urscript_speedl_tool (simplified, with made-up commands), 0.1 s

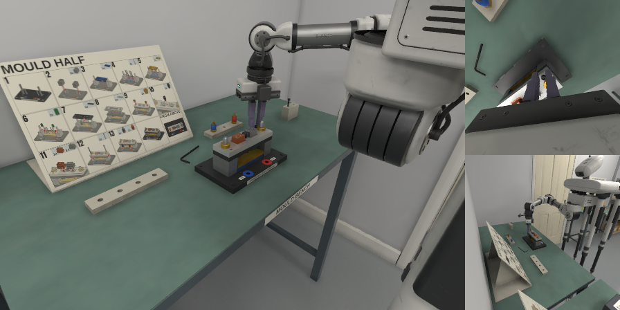R 76 318 729, -1 100 0, 94 1 34, 14. Base. Camera 418, 2 51 86, 100 -4 0

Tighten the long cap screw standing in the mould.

speedl(in_tool([-0.003, -0.010, 0.000, 0.01, -0.02, -1.75]), a=5)
rq_move(203)
set_base([0.000, 0.000, 0.00])
